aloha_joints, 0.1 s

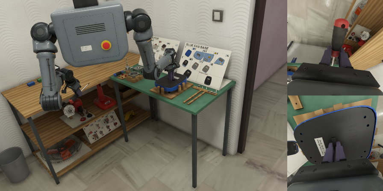R joints 7 4 35 85 -17 -92 -54, 412 -477 91, 0 0 -100, -58 81 0, 11. L joints -31 4 7 126 -43 -68 -4, 312 224 144, 37 -11 -92, 67 72 18, 27. Torso joints 603. Base. Camera -1210 -113 933, 86 -7 -51, -14 -98 -11
[-0.550, 0.070, 0.129, 2.206, -0.748, -1.190, -0.078, 0.28, 0.117, 0.069, 0.613, 1.479, -0.292, -1.614, -0.945, 0.12, 0.603, 0.000, 0.000, 0.000]

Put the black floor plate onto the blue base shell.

[-0.552, 0.070, 0.131, 2.208, -0.749, -1.190, -0.077, 0.00, 0.110, 0.066, 0.614, 1.482, -0.292, -1.611, -0.945, 0.00, 0.603, 0.000, 0.000, 0.000]
